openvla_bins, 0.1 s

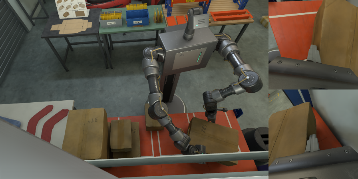R 505 455 1068, 82 39 43, -20 88 -42, 0. L 598 249 1197, 39 73 56, -42 68 -60, 0. Base. Camera 1318, -6 -54 -84

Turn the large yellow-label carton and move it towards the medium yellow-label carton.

128 128 128 128 128 128 0 128 128 128 128 128 128 0 128 128 128
